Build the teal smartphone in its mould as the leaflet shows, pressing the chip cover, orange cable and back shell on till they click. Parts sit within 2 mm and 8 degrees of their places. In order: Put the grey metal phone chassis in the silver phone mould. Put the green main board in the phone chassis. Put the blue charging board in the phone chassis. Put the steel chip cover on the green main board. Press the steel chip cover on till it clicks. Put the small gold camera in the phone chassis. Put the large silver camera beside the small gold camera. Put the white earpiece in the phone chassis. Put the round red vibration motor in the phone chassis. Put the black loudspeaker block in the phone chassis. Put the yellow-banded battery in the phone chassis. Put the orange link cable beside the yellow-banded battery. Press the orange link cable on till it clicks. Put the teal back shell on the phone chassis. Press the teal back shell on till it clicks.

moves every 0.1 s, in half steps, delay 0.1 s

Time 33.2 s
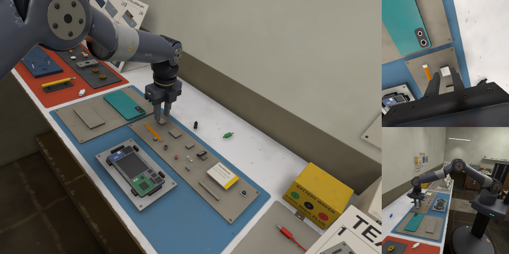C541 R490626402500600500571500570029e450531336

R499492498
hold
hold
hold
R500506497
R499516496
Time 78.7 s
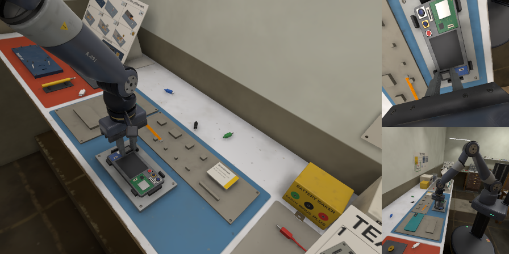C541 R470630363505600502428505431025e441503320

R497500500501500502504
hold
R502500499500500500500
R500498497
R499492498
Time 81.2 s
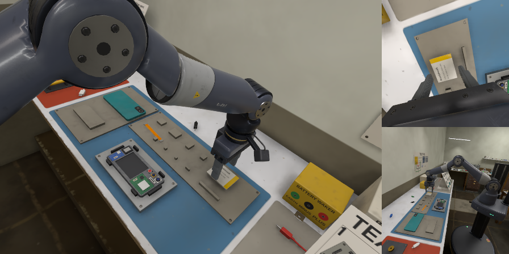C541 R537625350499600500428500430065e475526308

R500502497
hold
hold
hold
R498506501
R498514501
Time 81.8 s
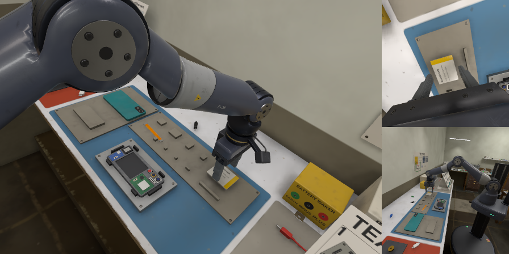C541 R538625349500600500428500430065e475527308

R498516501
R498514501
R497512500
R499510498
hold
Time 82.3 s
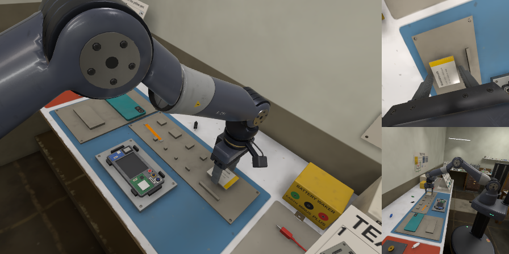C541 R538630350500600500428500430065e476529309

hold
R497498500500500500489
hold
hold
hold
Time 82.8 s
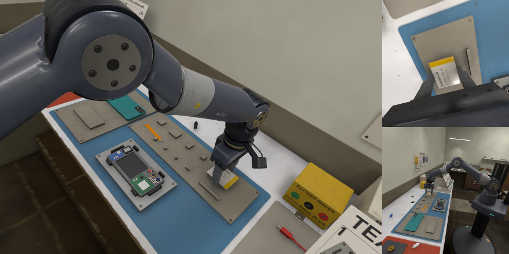C541 R538630350500600500428500430057e476530309

hold
R500498500500500500495
hold
R499498498
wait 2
R497490500
R497482500
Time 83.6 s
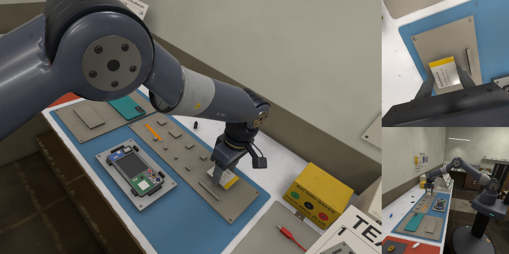C541 R538630350499600500428500430057e476530309

R492474499
R482472499
R460474501
R441478502
R424482503501500502500
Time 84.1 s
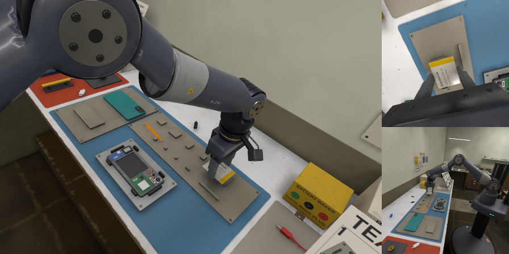C541 R530624350500600500428500430057e471521309

R411486503500500503500
R404490503500500503500
R404494503
R403496502500500503500
R404498501
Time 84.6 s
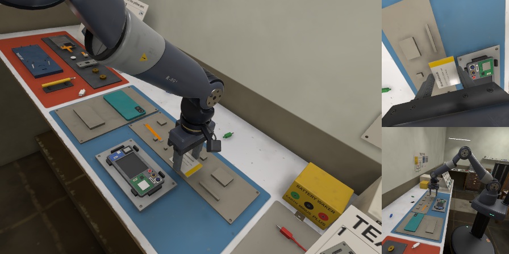C541 R505622350498600500428499430057e459507309

R406500502500500503500
R406502502501498504500
R411504503
R418508502500500503500
R433514501
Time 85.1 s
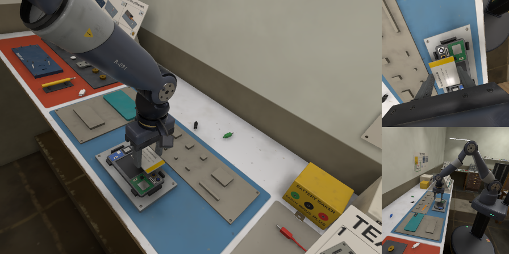C541 R484623351496600500429497430057e450500310

R450516501
R472516499
R487514500501500502500
R494508499
R500502500
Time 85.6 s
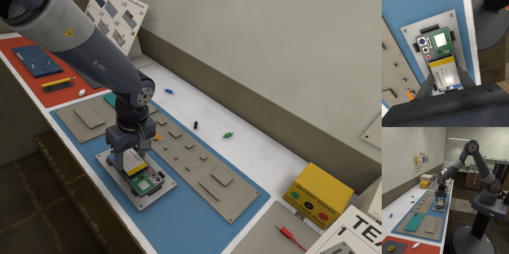C541 R474627351495600500429496430057e446500313

hold
hold
hold
R499506498
R499514498
R500512500
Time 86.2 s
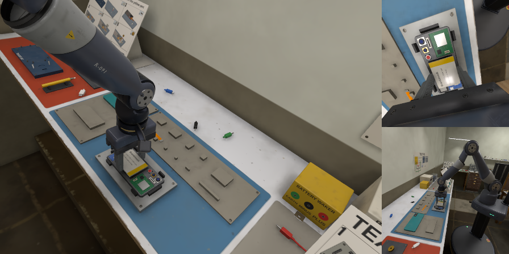C541 R474628351495600500429497430057e446500313

hold
R504500499
R508500497
R506502498499500496500
R502502499501500492500
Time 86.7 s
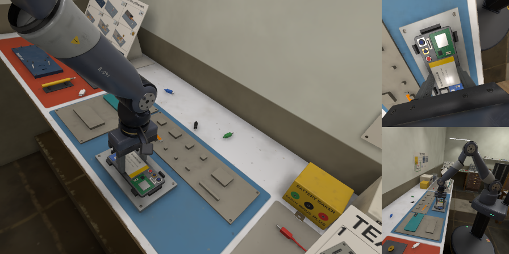C541 R475630351496600500428497430057e448502314

R500502500501500492500
hold
hold
R502500499500500500510
R502500499500500500504
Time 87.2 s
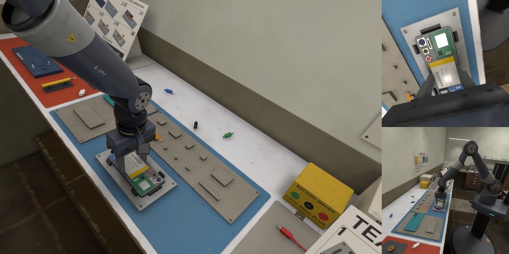C541 R475630351499600500428500430058e447501314

hold
hold
R499498498
R499492498
R498482501
R501474507
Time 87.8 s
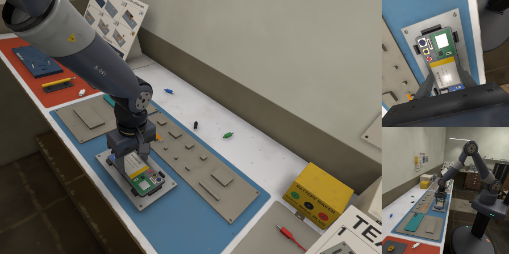C541 R476629351499600500428500430061e446500314

R502468516500502500460
R509470538500502500460
R515476562500504500460
R519486584500504500467
R522492597499506498500
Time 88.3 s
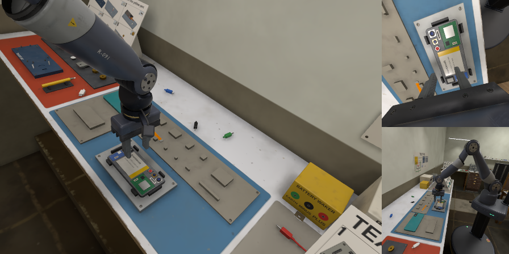C541 R478622362499600500427500432037e445502317

R523498598499506498500
R521504590502504499500
R516508573502504499500
R513510556
R509512534
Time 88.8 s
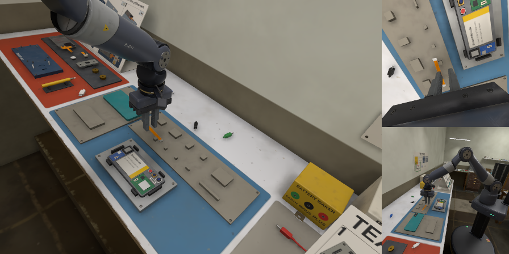C541 R483623385500600500424500435017e447515328

R505512516
R502508506
hold
R499500498500502500500
hold
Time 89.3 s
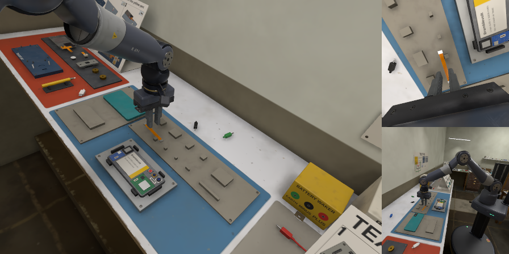C541 R484625389500600500424500435017e447518330

R499498498
hold
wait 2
R500512497
R500524497
R500528497
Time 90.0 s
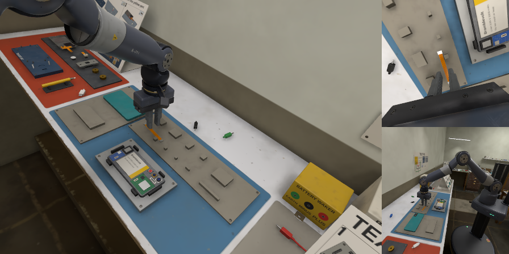C541 R484627389500600500423500436017e448519330

R499524498
R499520498
R499514498
R499506498
hold
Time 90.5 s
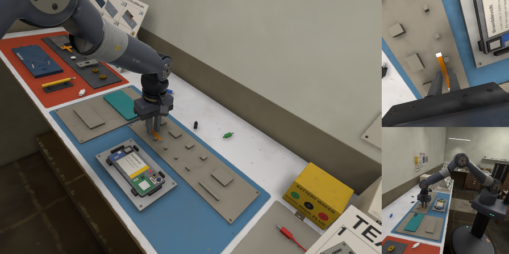C541 R484633389500600500423500436017e449523332

R499500498503500500491
hold
R500498497500500500500
R502498499500500500497
R500498500500500500500
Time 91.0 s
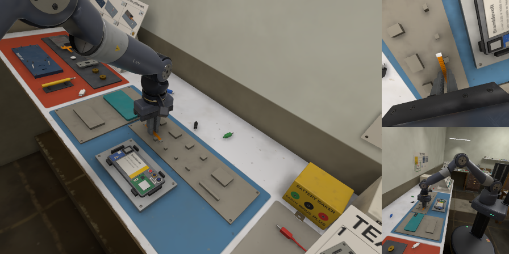C541 R484633389500600500423500436009e449522332

hold
hold
hold
R499490498
R498482497
R498472494
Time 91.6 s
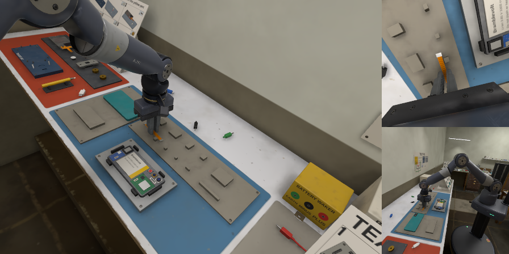C541 R484632389500600500423500436009e449522332

R496466488500498500500
R490462470
R484464449500496500500
R476472427500496500500
R471482414500496500500
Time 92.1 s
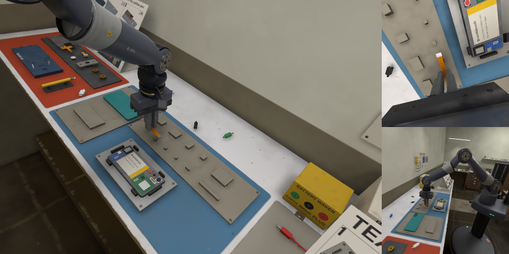C541 R482623381500600500425500434009e446510324

R468490406500496500500
R469496405500494500500
R471502411
R473508420498496501500
R477516434
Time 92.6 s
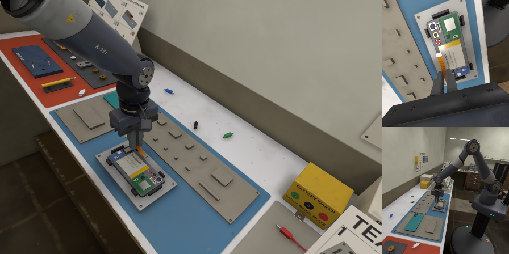C541 R474622357500600501427501431009e443498313

R483522452498498501500
R491522472500498500500
R496516488
R498508497
R500502500
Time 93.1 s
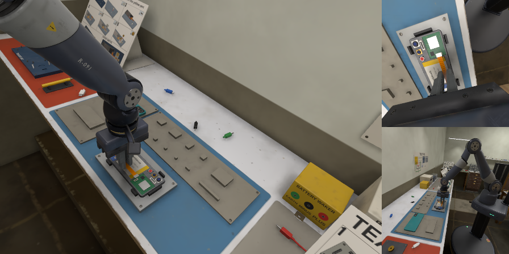C541 R471627348500600501429500430009e444498312

R500500500
hold
hold
R500504500
R498508501
R497508500
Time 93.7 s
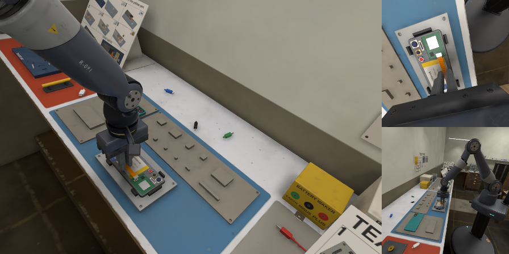C541 R471628348500600501429500430009e444498312

R499506498
R499504498
hold
hold
R499500498500500500506
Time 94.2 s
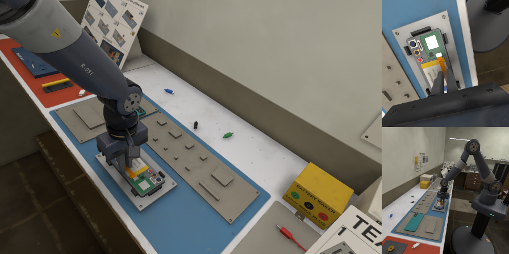C541 R471630348500600501429500430009e444499313

hold
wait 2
R500498500
R500492500
R500486500500502500500
R499490498500512500500
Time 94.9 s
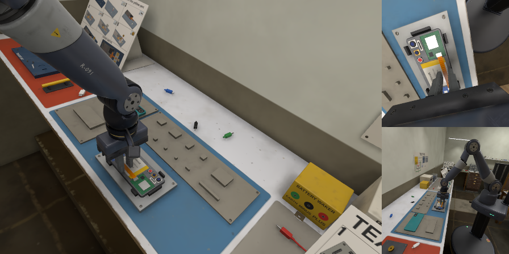C541 R471629348500600501429500430015e444498312

R500496500500522500540
R500498500500534500540
R500498500500548500540
R499496498500560500540
R499496498500570500540
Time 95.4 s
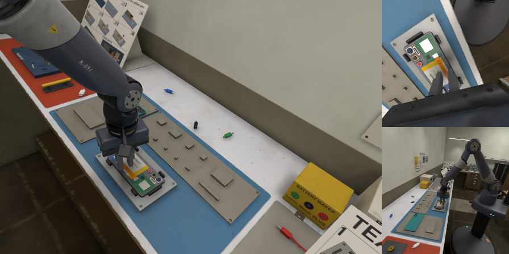C541 R471628348500600500410500456015e444498312

R499498498500576500540
R499498498500576500540
R499498498500576500540
R500500497500574500540
R502500499500570500538
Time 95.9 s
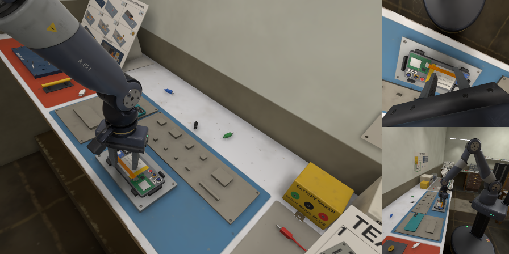C541 R471627348500600500403500524052e443498312

R500500500500564500500
R499500498500552500500
R499502498500542500500
R500500500500528500500
R500500500500516500500
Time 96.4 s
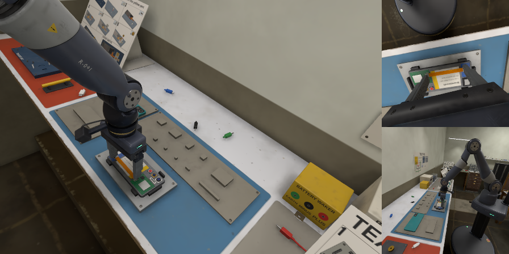C541 R471628348500600500427500568085e444498312

R499504498500508500500
R499508498
R500512500
R500512500
R499514498
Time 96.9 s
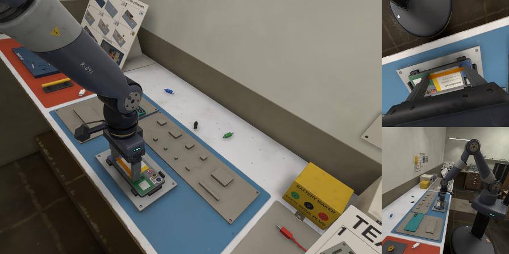C541 R471629348500600500430500572085e444499313

R499518498
R499518498
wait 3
R499508498
R499500498
R499490498
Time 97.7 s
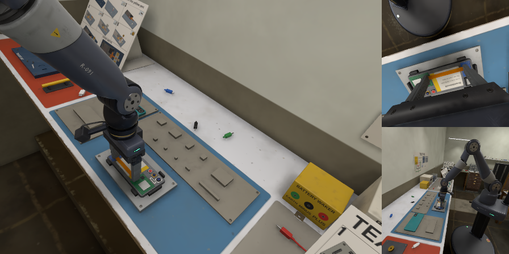C541 R471630348500600500430500572085e444499313

R498480501500498500500
R497474510500490500500
R494474522500482500500
R489478544500470500500
R485484565500460500500
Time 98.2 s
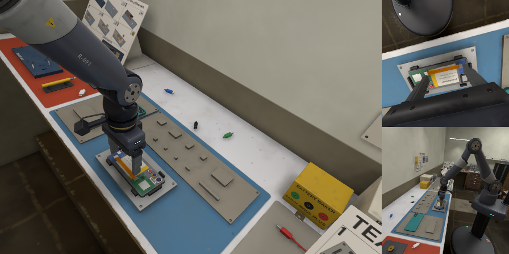C541 R470624351500600500424500565085e441497313

R482488585500448500500
R479492597500442500500
R477494601500438500500
R477496601500436500500
R477498601501436502500
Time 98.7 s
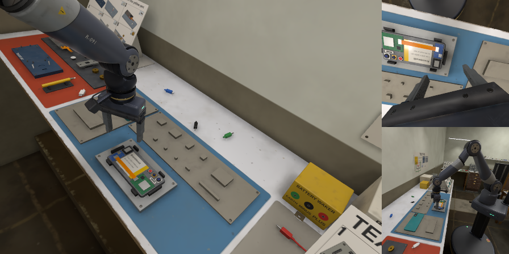C541 R464622376500600499402500518085e437504324

R477500604501436502500
R477502604502438499500
R476502602502436499500
R478504596500440500500
R480504586501448502500
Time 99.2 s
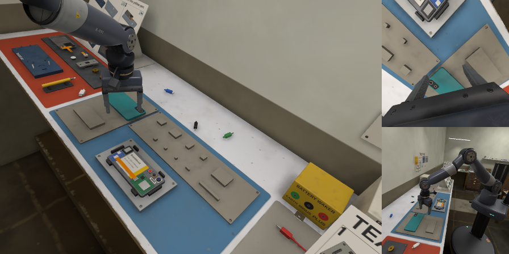C541 R458622404500600499409500459085e433520338

R485508572503456500500
R489510554502466499500
R491510535500476500500
R496508518501486502500
R499506506
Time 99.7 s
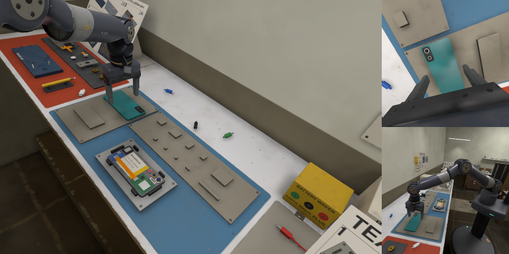C541 R454624419500600499427499432085e431532345

hold
R499500498502500499500
hold
hold
hold
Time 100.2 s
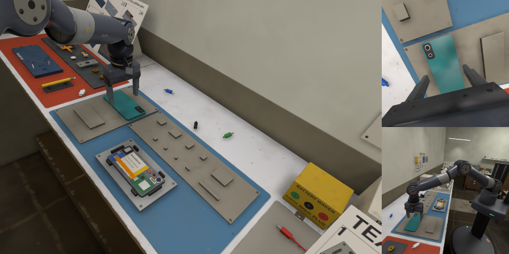C541 R454625420500600500428500430085e431533346

hold
hold
R500496497
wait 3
R500510497
R500520497
R499522498
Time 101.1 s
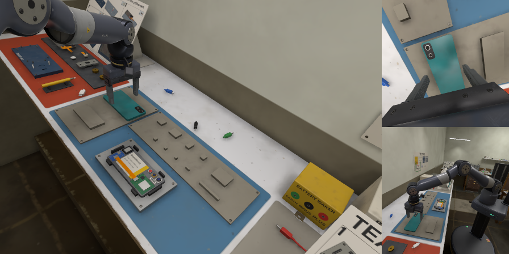C541 R454627420500600500428500430085e432534346

R499520498
R498516497
R500512497
R499506498
hold
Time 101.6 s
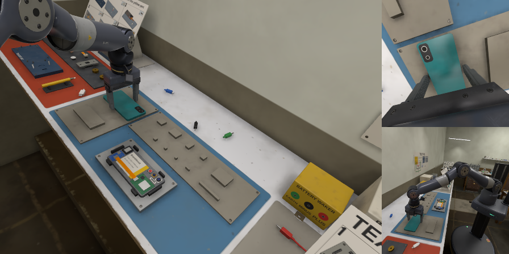C541 R454631420500600500428500430085e432536347

hold
R500498497500500500489
hold
hold
R500498497500500500495
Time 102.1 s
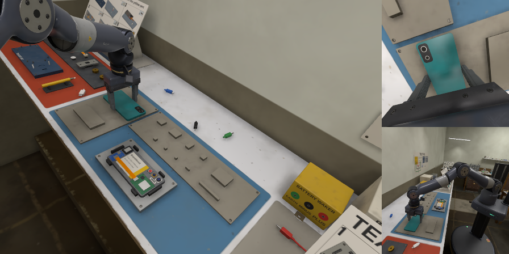C541 R454632420500600500428500430077e432536347

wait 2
R499488498
R500476497
R503466490
R506466478
R514472456
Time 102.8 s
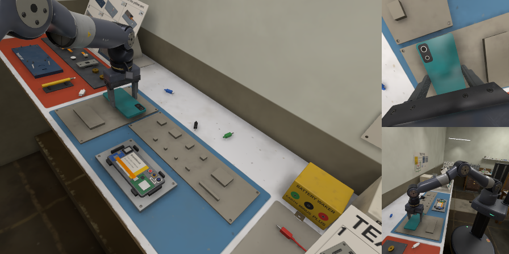C541 R454627419500600500428500430077e432531345

R521476436
R527480414
R528486400
R532490394
R532492394
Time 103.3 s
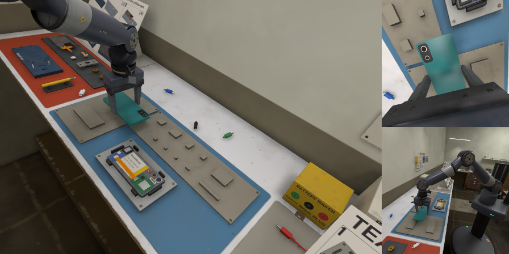C541 R461622398500600501428500430077e436513332

R532496394
R534498393
R532500394
R532502394
R530504401
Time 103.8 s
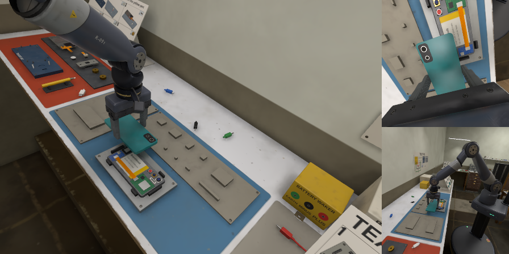C541 R471622370500600501428500430077e441501318

R527506411
R522510427
R517514444
R510514464498498501500
R505512481
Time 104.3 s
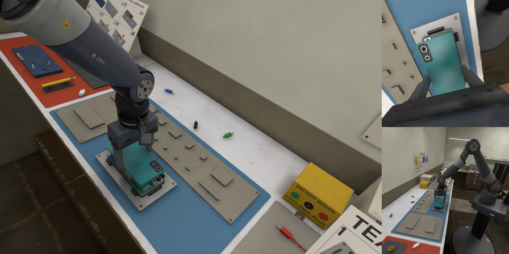C541 R477625350500600500428500430077e446498311

R499508493
R499504498
hold
hold
hold
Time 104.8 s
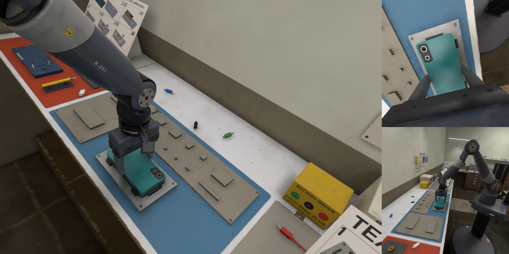C541 R478627349499600500429499430077e446499311

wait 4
R497506500502500499500
R497512500
R497514500
R500510500
R500506500
R499504498
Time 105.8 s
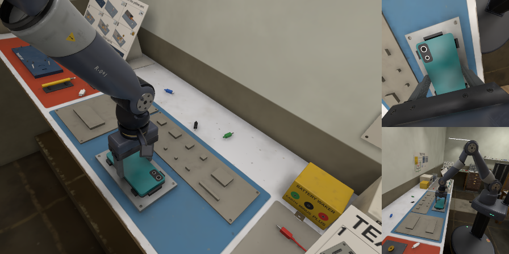C541 R477629349500600500429500430077e447501313

R499504498
R500502500500500500500
hold
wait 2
R500502497500500500510
R500502497500500500506
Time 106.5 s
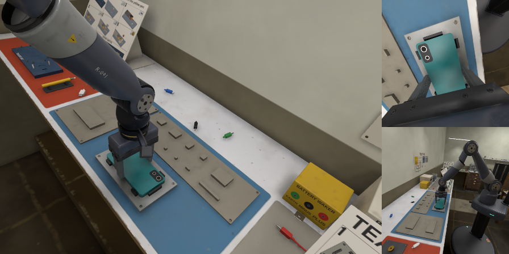C541 R477630349500600500429500430077e448501313

hold
hold
R500496500
R500488500
R499482498
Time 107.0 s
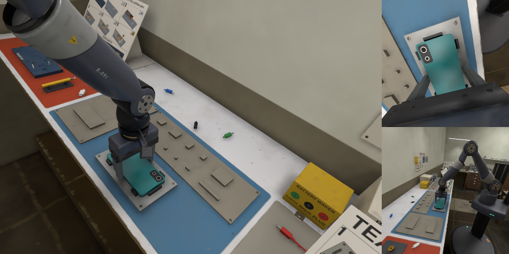C541 R478630349500600500429500430083e447500313

R499486498
hold
hold
R497500500500500500469
hold
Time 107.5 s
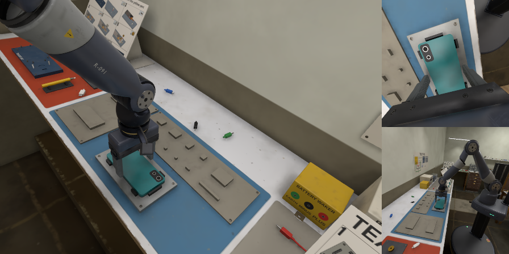C541 R478628349500600500429500430083e447499312

hold
R500498500
hold
hold
R499500498
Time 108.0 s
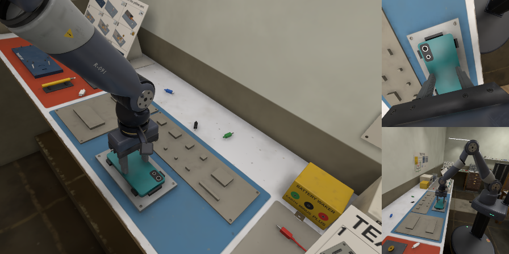C541 R477628349500600500429500430052e447499312

R499504498
R499508498
R500512500
R500514500
R500520500
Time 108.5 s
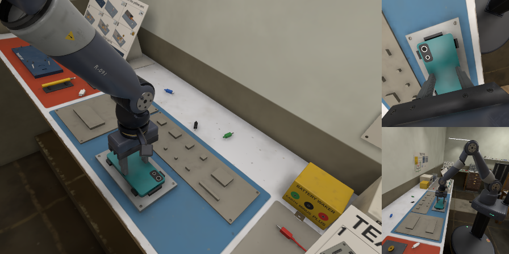C541 R477629349500600500429500430052e447500313

R500526500
hold
hold
R500514497
R500502497
